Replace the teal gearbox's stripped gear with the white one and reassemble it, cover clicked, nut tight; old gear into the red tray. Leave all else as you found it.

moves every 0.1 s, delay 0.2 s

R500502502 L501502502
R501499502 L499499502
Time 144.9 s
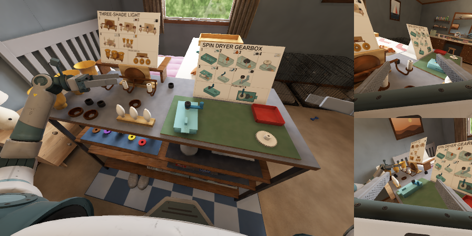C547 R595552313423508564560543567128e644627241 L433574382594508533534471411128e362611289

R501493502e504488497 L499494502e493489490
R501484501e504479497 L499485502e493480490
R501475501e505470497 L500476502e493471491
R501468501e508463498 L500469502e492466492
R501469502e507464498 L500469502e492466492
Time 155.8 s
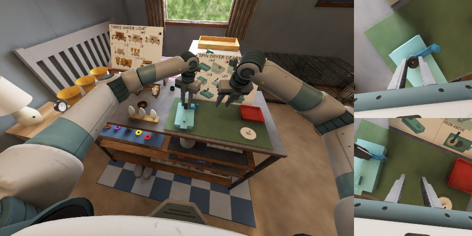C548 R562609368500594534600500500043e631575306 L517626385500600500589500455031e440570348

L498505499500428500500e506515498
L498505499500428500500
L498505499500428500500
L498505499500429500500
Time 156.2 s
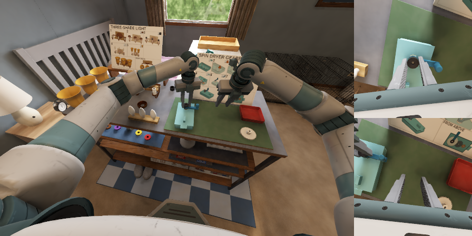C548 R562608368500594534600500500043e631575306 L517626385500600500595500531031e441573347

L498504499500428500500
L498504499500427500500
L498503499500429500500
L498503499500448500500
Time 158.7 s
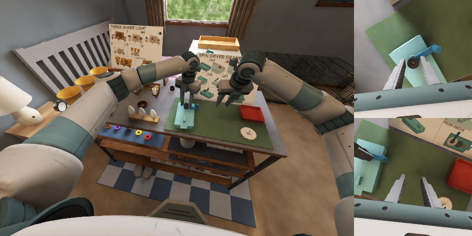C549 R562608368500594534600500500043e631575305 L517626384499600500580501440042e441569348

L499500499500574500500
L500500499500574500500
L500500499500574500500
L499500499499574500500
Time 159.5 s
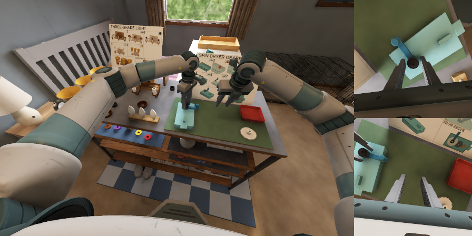C549 R562608368500594534600500500043e631575305 L517626384500600500434500425042e440564348

L499500499500574500500
L499500499500574500500
L499500499500574500500
L500500499500574500500
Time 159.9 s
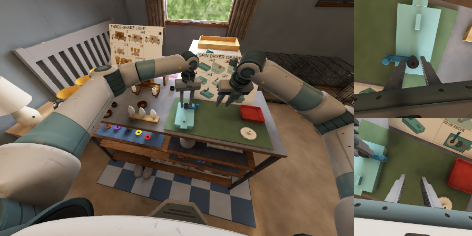C549 R562608368500594534600500500043e631575305 L517626384500600500400500497042e439562348

L500500499500571500500
L500500499500552500500
hold
hold
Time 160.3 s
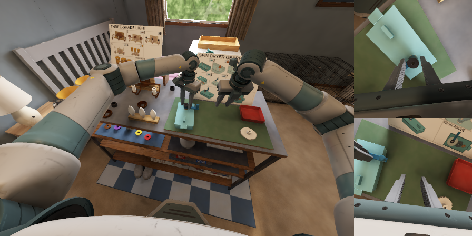C549 R562608368500594534600500500043e631575305 L517626384500600500429500570042e439561348

L499500499500503500460
L499500499500501500460
L499500499500500500469
hold
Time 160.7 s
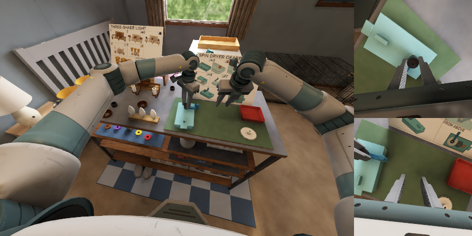C549 R562608368500594534600500500043e631575305 L517626384500600500441500581031e440561348

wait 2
L499501499500477500500
L499502499500454500500
L499502499500435500500
L499502498500428500500
L499502498500426500500
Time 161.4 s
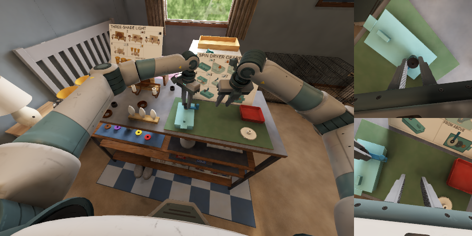C549 R562608368500594534600500500043e631575305 L517626384500600500427500569031e440561348

L499502498500426500500e504509500
L499502498500425500500
L499502498500425500500
L500502498500425500500
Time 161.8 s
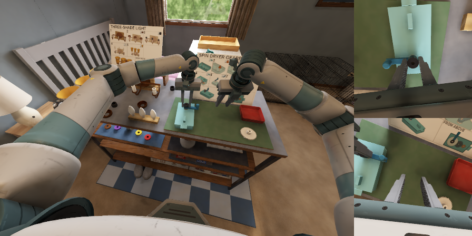C549 R562608368500594534600500500043e631575305 L517626384500600500400500495031e439562348

L500502498500425500500
L500502498500425500500
L500502498500425500500
L500502499500425500500
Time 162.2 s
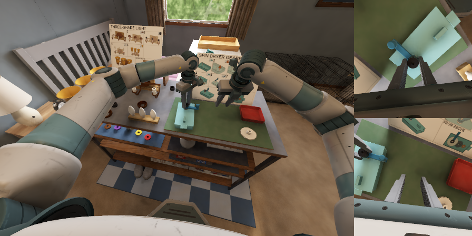C549 R562608368500594534600500500043e631575305 L517626384500600500436500423031e439565348

L500502499500425500500
L500502499500425500500
L500502499500425500500
L500502499500425500500
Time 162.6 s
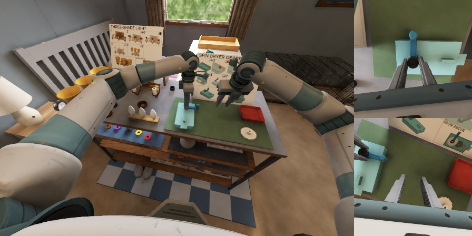C549 R562608368500594534600500500043e631575305 L517626384500600500513500401031e440566348

L500502499500426500500
L500502499500425500500
L500502499500425500500
L500502499500425500500
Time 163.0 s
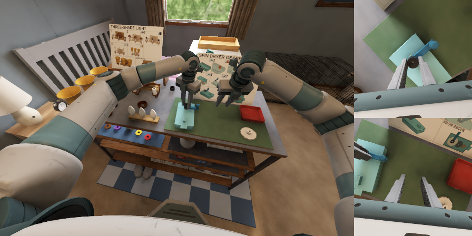C549 R562608368500594534600500500043e631575306 L517626384500600500582500442031e440568348

L500502499500425500500
L499502499500425500500
L499502499500425500500
L499502499500425500500e506513498
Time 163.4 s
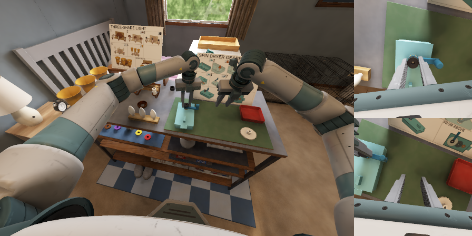C549 R562608368500594534600500500043e631575306 L517626384500600500598500521031e441570348

L499502499500425500500
L499502499500425500500
L499502499500429500500
L499502499500448500500
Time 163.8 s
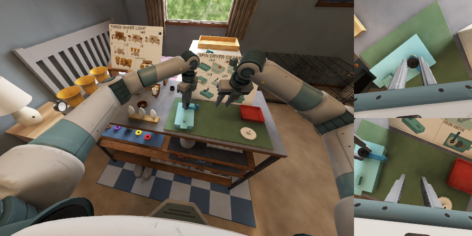C549 R562608368500594534600500500043e631575305 L517626384500600500550500586031e442574347

L499502499500470500511
hold
hold
hold
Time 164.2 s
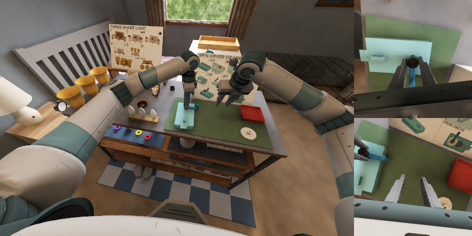C549 R562608368500594534600500500043e631575305 L517626384500600500489500599036e443576346

hold
hold
L499500499500524500500
L499500499500547500500
L499500499500565500500
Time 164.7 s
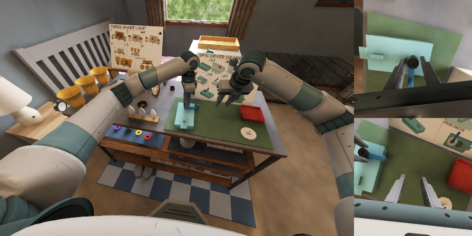C549 R562608368500594534600500500043e631575305 L517626384500600500486500599042e443577346

L499500499500572500500
L499500499500574499500
L499501499500575499500
L499500499500575499500
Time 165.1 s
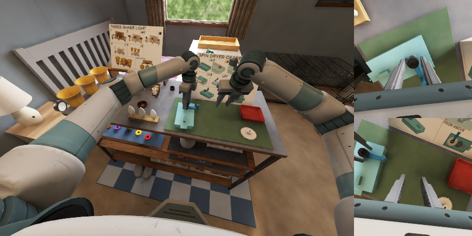C549 R562608368500594534600500500043e631575305 L517626384499600500552501586042e442574347

L499500499500575500500
L499500499500575500500
L500500499500575500500
L499500499500575499500
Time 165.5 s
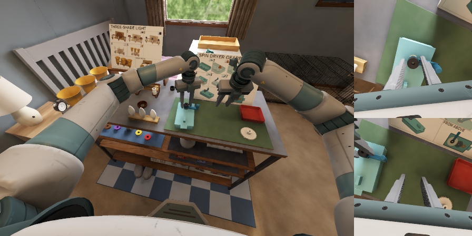C549 R562608368500594534600500500043e631575305 L517626384500600500598500519042e441571347

L499500499500575499500
L499500499500575499500
L499500499500575500500
L499500499500575500500
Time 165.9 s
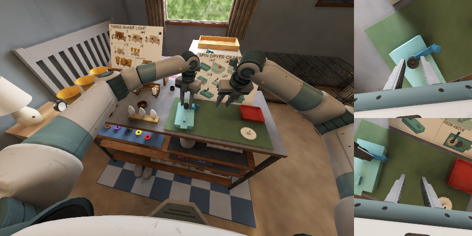C549 R562608368500594534600500500043e631575305 L517626384500600500580500441042e440568348

L499500499500575500500
L499500499500575500500
L499501499500575500500
L499500499500575500500
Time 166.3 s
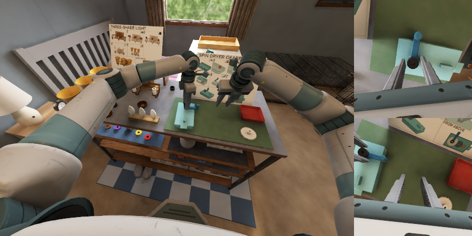C549 R562608368500594534600500500043e631575305 L517626384500600500510500401042e440565348

L499500499500575500500
L499500499500575500500
L499500499500575500500
L499500499500575500500
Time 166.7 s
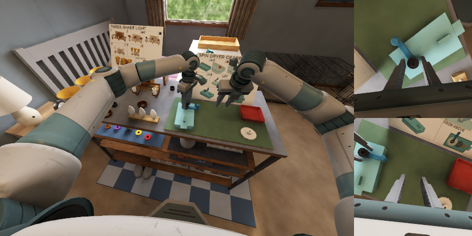C549 R562608368500594534600500500043e631575305 L517626384500600500434500425042e440564348

L499500499500575500500
L499501499500575500500
L500500499500575500500
L500500499500575500500
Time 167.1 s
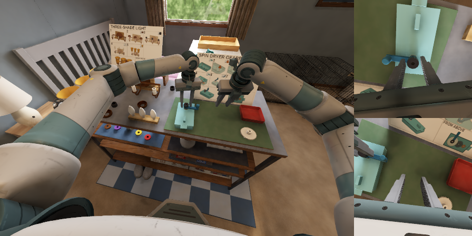C549 R562608368500594534600500500043e631575305 L517626384500600500400500499042e439562348

L500500499500571500500
L499500499500552500500
hold
hold
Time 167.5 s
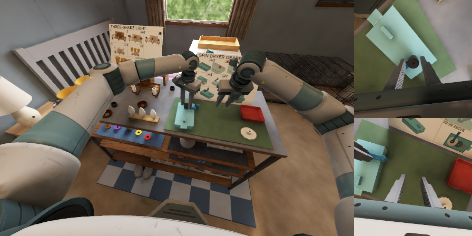C549 R562608368500594534600500500043e631575305 L517626384500600500430500571042e439561348

L499501499500503500460
L499501499500501500460
L499501499500500500467
hold
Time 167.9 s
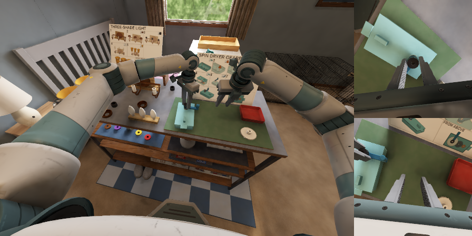C549 R562608368500594534600500500043e631575305 L517626384500600500443500582031e439560348

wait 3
L499501499500477500500
L499502499500454500500
L499503499500435500500
L499503499500428500500e504508500
L499503499500426500500
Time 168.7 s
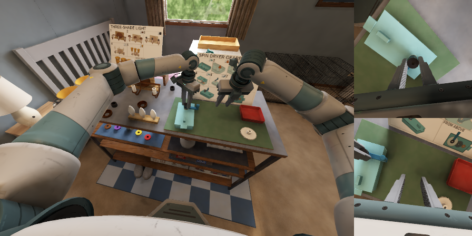C549 R562608368500594534600500500043e631575305 L517626384500600500429500570031e439561348

L499503499500425500500
L499503499500425500500
L499503499500425500500
L499503499500425500500
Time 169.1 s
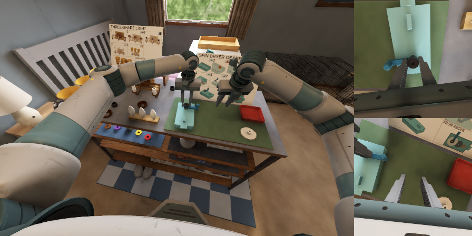C549 R562608368500594534600500500043e631575306 L517626384500600500400500498031e439563348

L499503499500425500500
L499503499500425500500
L500503499500425500500
L500503499500425500500
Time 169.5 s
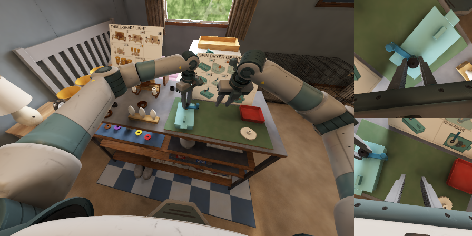C548 R562608368500594534600500500043e631575306 L517626384500600500434500425031e440564348

L500503499500425500500
L500503499500425500500
L499503499500425500500
L499503499500425500500
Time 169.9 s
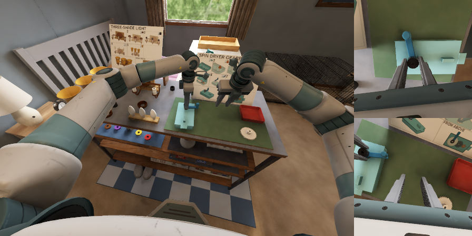C548 R562608368500594534600500500043e631575306 L517626384500600500511500401031e440565348

L499502499500425500500
L500502499500425500500e503511498
L500502499500424500500
L500502499500424500500
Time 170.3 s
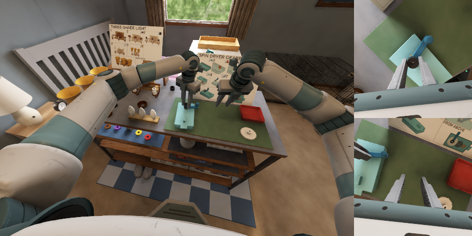C548 R562608368500594534600500500043e631575306 L517626384500600500580500440031e440567348

L500502499500425500500
L499502499500425500500
L499502499501425500500
L499502499501425500500
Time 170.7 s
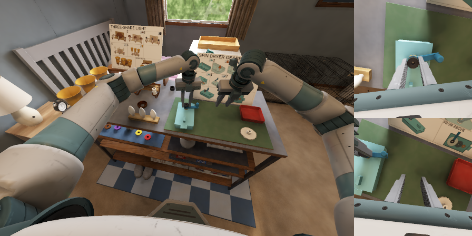C549 R562608368500594534600500500043e631575306 L517625384500600500598500519031e441570348

L499502499500425500500
L499502499500425500500
L499502499500428500500
L499502499500448500500
